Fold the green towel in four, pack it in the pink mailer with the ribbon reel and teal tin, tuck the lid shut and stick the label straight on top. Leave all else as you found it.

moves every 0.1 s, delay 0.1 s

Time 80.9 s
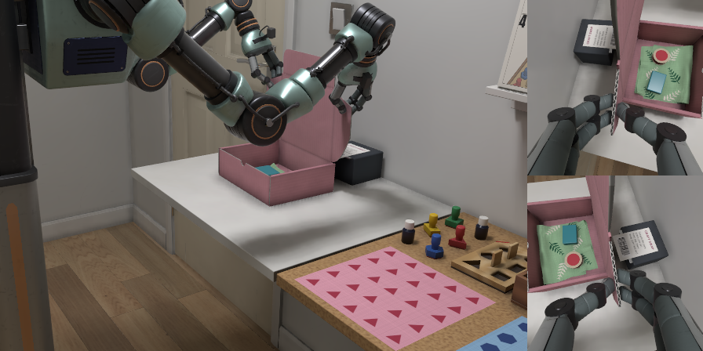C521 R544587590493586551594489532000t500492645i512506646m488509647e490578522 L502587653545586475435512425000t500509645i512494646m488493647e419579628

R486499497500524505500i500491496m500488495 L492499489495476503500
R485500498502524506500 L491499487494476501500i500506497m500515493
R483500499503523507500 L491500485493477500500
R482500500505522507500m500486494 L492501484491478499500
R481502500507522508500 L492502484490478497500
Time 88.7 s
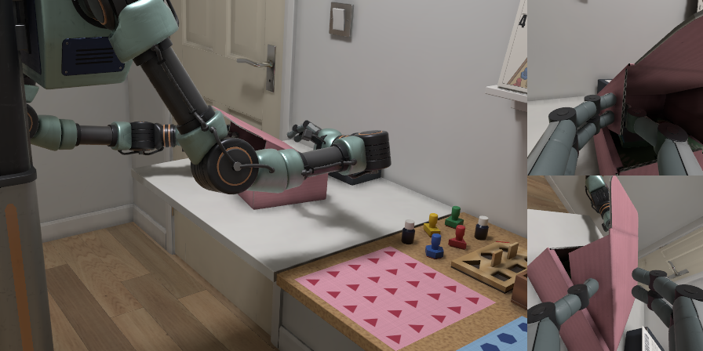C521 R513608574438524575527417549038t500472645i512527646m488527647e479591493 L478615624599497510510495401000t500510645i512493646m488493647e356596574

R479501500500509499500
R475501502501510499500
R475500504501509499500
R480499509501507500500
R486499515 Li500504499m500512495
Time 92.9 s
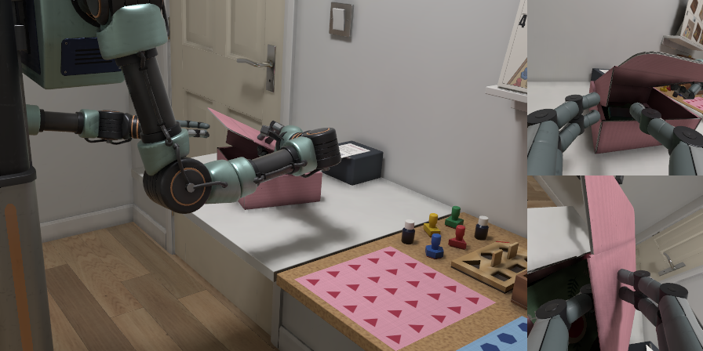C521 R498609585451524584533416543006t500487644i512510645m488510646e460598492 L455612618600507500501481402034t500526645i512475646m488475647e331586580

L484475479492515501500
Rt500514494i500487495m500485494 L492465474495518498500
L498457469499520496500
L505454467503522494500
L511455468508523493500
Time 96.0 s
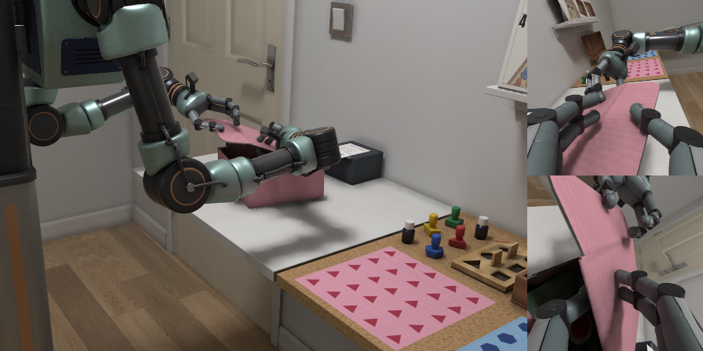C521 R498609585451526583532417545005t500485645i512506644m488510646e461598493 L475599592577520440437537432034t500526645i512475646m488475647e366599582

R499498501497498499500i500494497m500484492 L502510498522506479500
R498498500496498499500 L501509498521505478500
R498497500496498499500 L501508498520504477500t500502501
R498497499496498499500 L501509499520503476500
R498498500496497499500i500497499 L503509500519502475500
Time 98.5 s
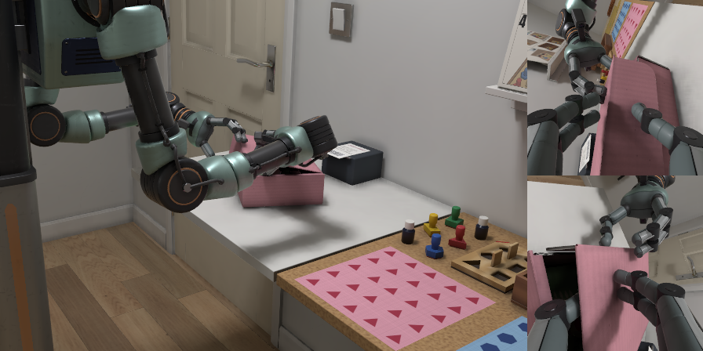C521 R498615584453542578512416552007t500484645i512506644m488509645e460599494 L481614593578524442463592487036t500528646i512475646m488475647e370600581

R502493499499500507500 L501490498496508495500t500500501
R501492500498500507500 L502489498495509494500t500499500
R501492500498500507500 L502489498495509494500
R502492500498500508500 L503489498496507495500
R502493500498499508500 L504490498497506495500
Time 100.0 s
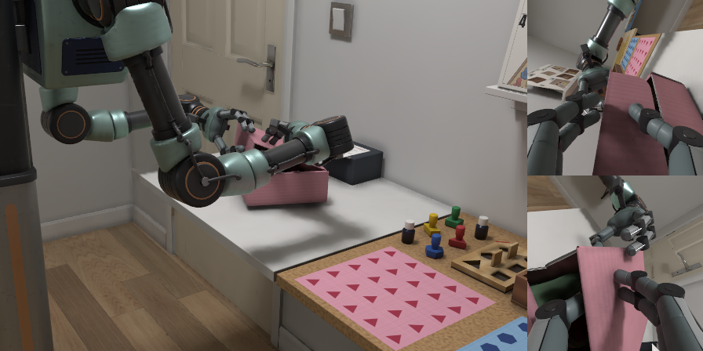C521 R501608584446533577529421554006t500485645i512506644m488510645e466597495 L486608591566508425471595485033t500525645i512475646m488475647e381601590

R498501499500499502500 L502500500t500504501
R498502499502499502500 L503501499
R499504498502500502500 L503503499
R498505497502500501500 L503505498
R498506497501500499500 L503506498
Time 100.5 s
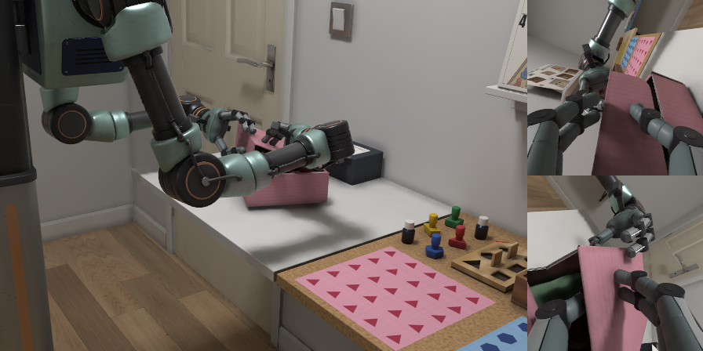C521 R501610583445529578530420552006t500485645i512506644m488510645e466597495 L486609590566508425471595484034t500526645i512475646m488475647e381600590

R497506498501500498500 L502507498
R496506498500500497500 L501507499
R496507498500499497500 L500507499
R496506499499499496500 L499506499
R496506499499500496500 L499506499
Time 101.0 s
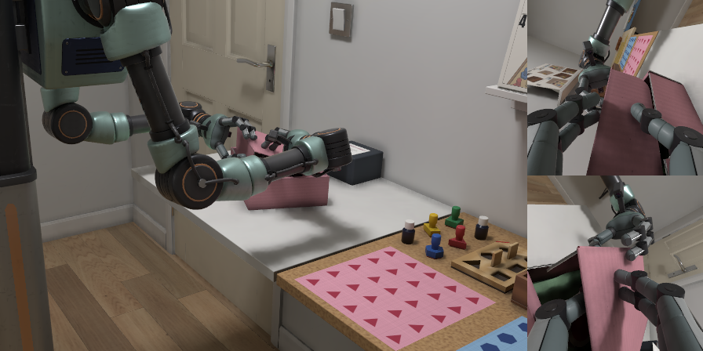C521 R501613582446530579526417549006t500485645i512507645m488511645e465597493 L487613589566508426472595485036t500528646i512475646m488475647e382600589

R497505499499500497500 L499505500t500501500
R497505499499500498500 L499503500t500500501
R498503499499500499500 L500501500
Lt500499500
L501499500
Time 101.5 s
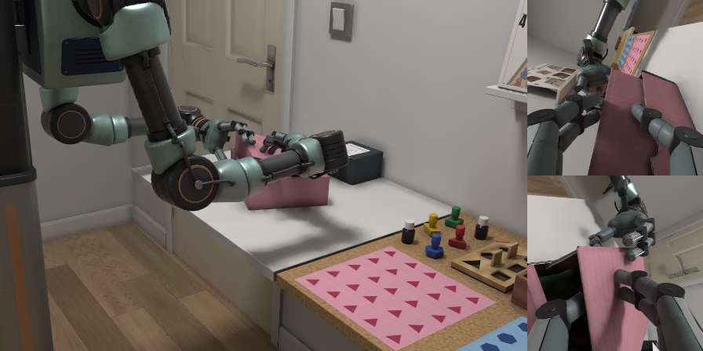C521 R500614582448532579522415548006t500485645i512507645m488511645e464598493 L486615589566508426471595485036t500528646i512475646m488475647e381600589

Lt500498499
Rt500515493i500497499m500487495 Lt500502499i500496500m500496500
R498501500498499500500t500505498i500499500m500496499 L501498501499500501500t500503499
R498501500497499500500t500499500i500501500m500501500 L500498503499500502500
R498500500496499500500t500498500i500502500m500502500 L499498505499501504500t500502500
R498500500495499499500t500497500i500503500m500503500 L499498507499501506500
R498500500494498499500t500496500i500504500m500504500 L498498507498501508500
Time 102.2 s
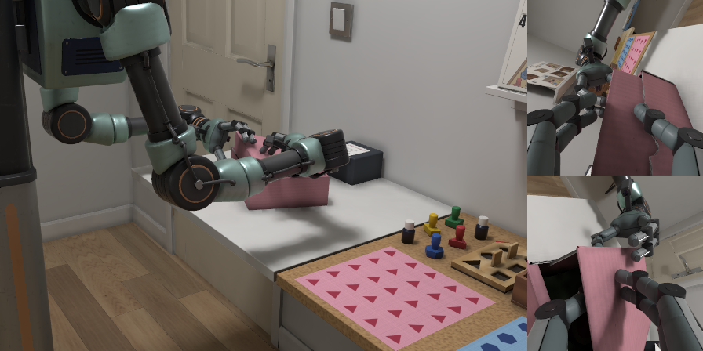C521 R500615582447534578521417551010t500484645i512508645m488513646e464597493 L486615590566509425468593484043t500531645i512471646m488471647e381601590

R499500500494498499500t500494500i500512501m500507501 L497498507498501508500
R499500500495499499500t500494500i500514502m500508501 L497498508498501508500t500499500
R499500500495499499500t500495500i500510502m500508501 L497498508498501508500
R500499496495499499500i500504501m500504501 L497498506498501507500
R501499491497498499500t500499499m500501500 L498499504498500505500
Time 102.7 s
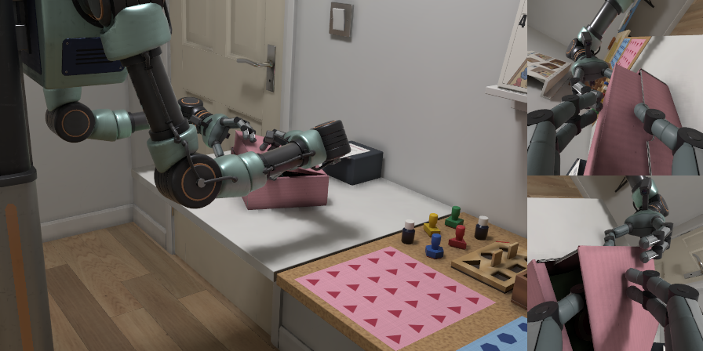C521 R500616582446543572518422560032t500473646i512522647m488523647e465597496 L485614594562516423454586480043t500531645i512471646m488471647e382601595

R502499485498499499500t500501499m500498500 L498499503499500503500
R503499480t500502499
R503498477t500506499i500495499m500495499 L499500501
R504498477t500513497i500490497m500491497 L499501500
R504497478t500508498i500494498m500494498 L498503500
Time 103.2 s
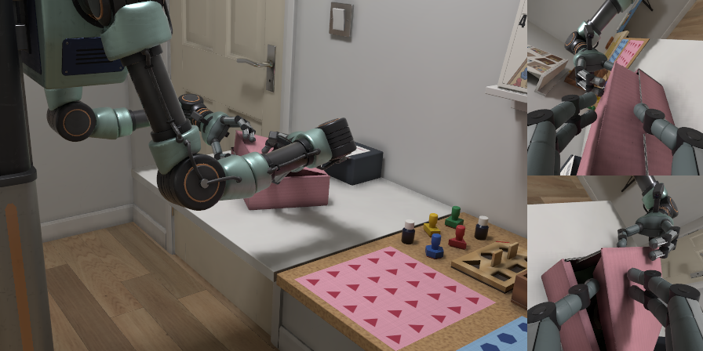C521 R502616573446546571517423562028t500476645i512520646m488521647e467596487 L484615596561517423450584479043t500531645i512471646m488471647e382601597

R503496479t500504499i500496499 L497506500
R502495481t500495502i500506502m500504501 L496511500
R502493484 L495515499
R501493488t500496502 L495518499
R501493491m500502501 L496517500m500503499
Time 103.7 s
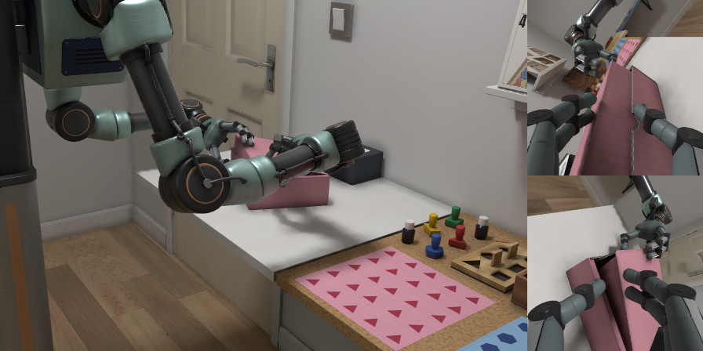C521 R504613563446546571517423562025t500478645i512519646m488521646e470593477 L483620595561517423451584479044t500531645i512471646m488469647e381601597

R501494493 L497516500
R500495494i500501500 L497514500m500504499
R499496496 L498511500
R499497498 L498507500m500505500
L498504500
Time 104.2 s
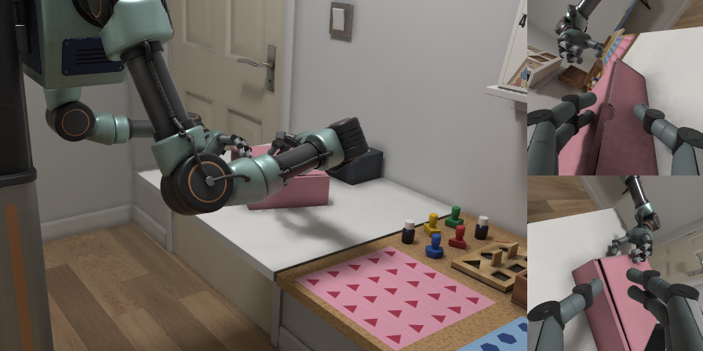C521 R505611560446545571517423562027t500477645i512521647m488522647e471592474 L482627595561517423451584479044t500531645i512471646m488468647e381601597

Lm500506499
L499500500m500507499
hold
Lm500508499
L496500499
L494500497m500508499
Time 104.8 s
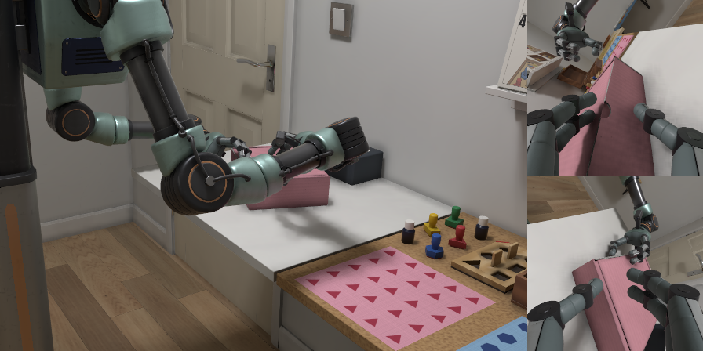C521 R505611560446545571517423562027t500477645i512521647m488522647e471592474 L482628595562517423451585479043t500531645i512471646m488469647e381601597

L489500494
L486500492m500508498
R499499499 L483500490
L483500490m500508498
L482501490
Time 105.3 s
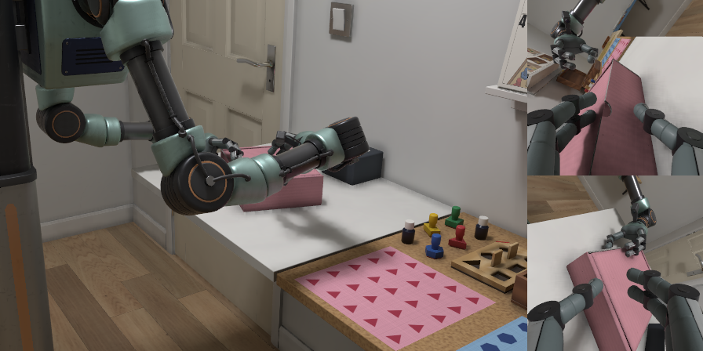C521 R505611560446545571517423562027t500477645i512521647m488522647e471592474 L476628591562517423451585479043t500531645i512471646m488471647e375601593

L482501490
L482501489
L483500490
L483500490
L484501491m500509498
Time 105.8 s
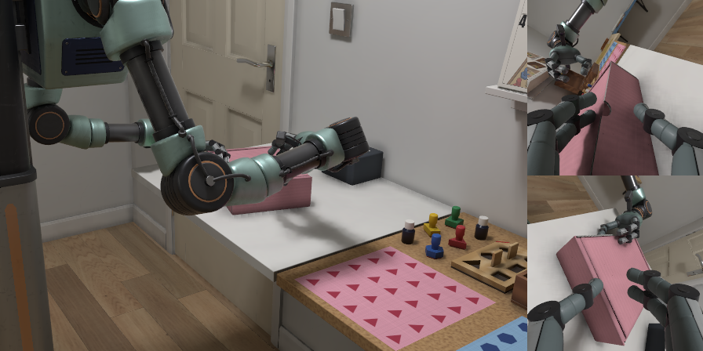C521 R505611560446545571517423562027t500477645i512521647m488522647e471592474 L468628586562517423451585479043t500531645i512471646m488470647e367600588

L487501493
L491500495
hold
Lm500509499
hold
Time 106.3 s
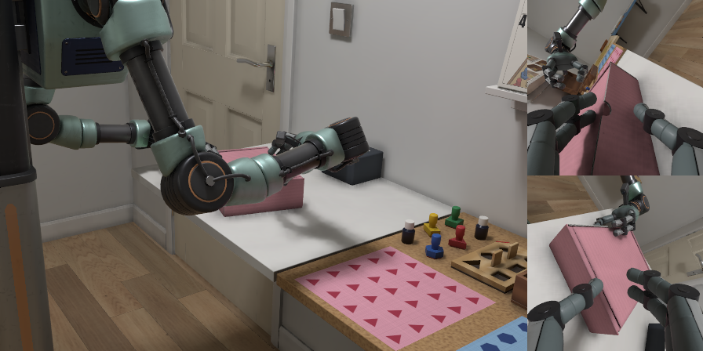C521 R505611560446545571517423562027t500477645i512521647m488522647e471592474 L465628584562517423451585479043t500531645i512471646m488471647e364600586

hold
R499497500 L498495499t500499500i500501500m500507499
R499495500 L498487500500501501500t500495500i500505500m500502500
R500492498 L498476504499501503500m500499500
R502490495 L498468511499502505500t500495500i500505500
R504489492500499500500 L501466519500501510500t500495500i500505500
R506489490501499500500 L505469527502499513500t500495500i500505500
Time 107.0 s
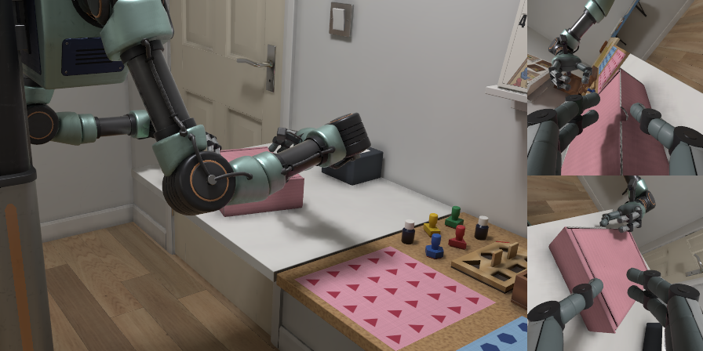C521 R505609559446546571517423562027t500477645i512521647m488522647e472591473 L464620586560519422447582479035t500526645i512475646m488472647e363600588

R507490489501499500500 L514477534504494516500t500497499i500502499m500504499
R507490488 L523484538507489517500t500488496i500509497m500513497
R506490488 L531489542509483515500t500499500i500501500m500505500
R506490488 L535492545510479513500i500500501m500503501
R505491489501500500500 L536495548510476511500t500500501i500500501m500500501
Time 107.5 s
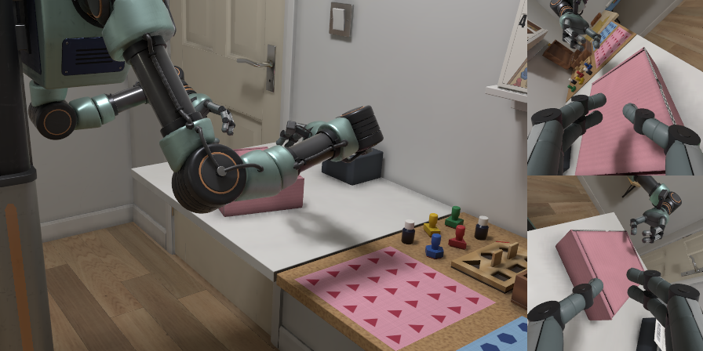C521 R510603553445545570516423562027t500477645i512521647m488522647e477586466 L475609607563544436429566475019t500517644i512482645m488479645e373600604

R505492490 L536496550510475509500t500490497i500507498m500508498
R504493491 L534498552510474507500t500502500i500499500m500502500
R504492491 L532498553510474506500t500504501
R504493492 L528498553511474505500
R504493492 L525497554511474504500
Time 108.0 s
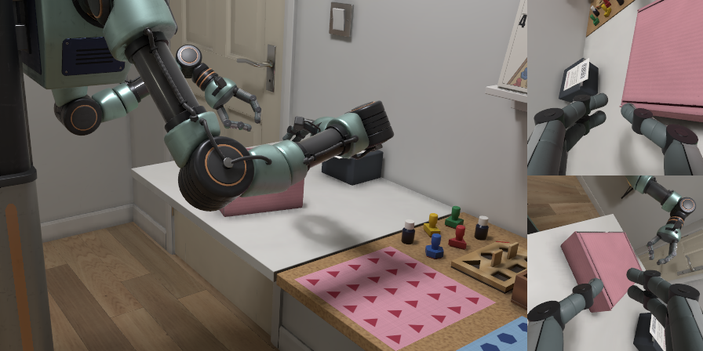C521 R513599548445544571516423561027t500477645i512521647m488522647e480582462 L492608635575562477435561455020t500519645i512482646m488481646e387599609

R504493491 L522497555512475503500i500499501
R504492491 L519498557513475504500
R505492491 L516499558514475504500
R505492491 L513500559515475505500
R505491490 L509503560516477507500
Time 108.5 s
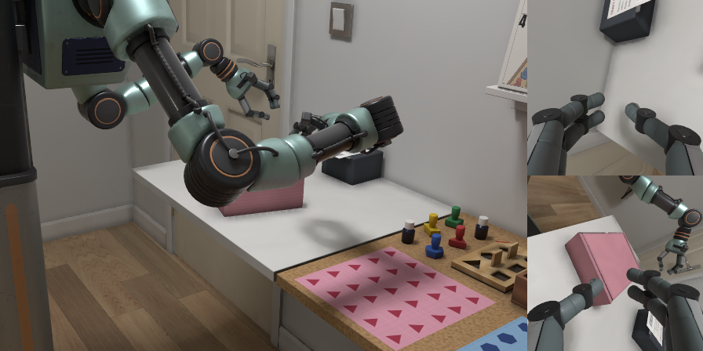C521 R516596544445544571516422561027t500477645i512521647m488522647e482578458 L502607666570568524453568443023t500520645i512480647m488481646e401595611

R505491489499501500500 L505505560517478509500
R505491489 L500509557517480510500
R505491489 L497511551516482511500
R504493491 L495510539513487510500
R502495494499500500500 L495508526509492508500
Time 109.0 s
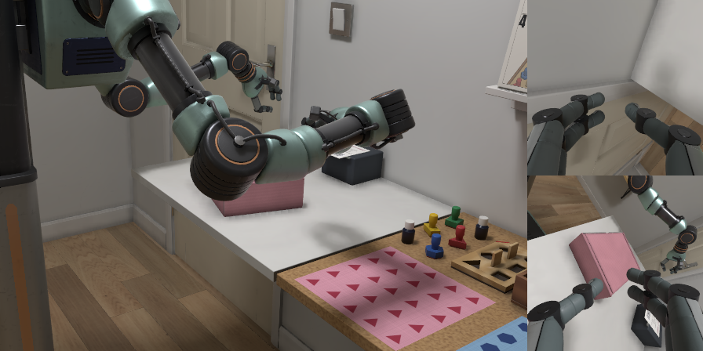C521 R520592538446545571517423562027t500477645i512521647m488522647e485573453 L503610696543565563461576448023t500520645i512480647m488480646e413587617

L495506512
R498497499
R498498500
hold
hold
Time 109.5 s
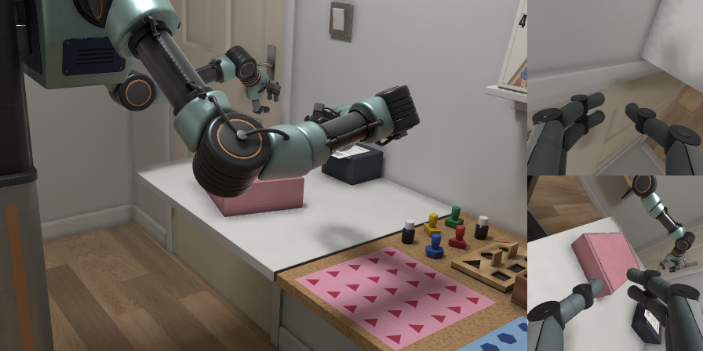C521 R520591537445546570517424562027t500477645i512521647m488522647e485572453 L501612701536563568459577451023t500520645i512480647m488480646e414587618

hold
L499500501500499500500
hold
L499500500
hold
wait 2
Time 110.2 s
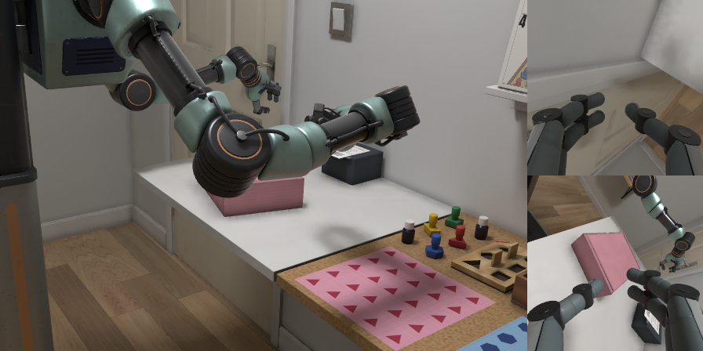C521 R520591537445546570517424562027t500477645i512521647m488522647e485572453 L501613701536563569459577450023t500520645i512480647m488480646e414586618

B497498496
B489492486
B476485471
B463477457
B454472446
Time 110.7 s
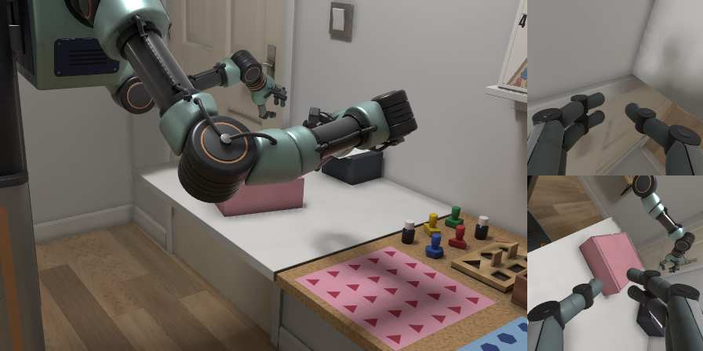C521 R516591520451546574521424562027t500477645i512521647m488522647e475572437 L510614685540564565455576453023t500520645i512480647m488480646e416587607

B448468438
B446467435
B448468437
B455473445
B462477453
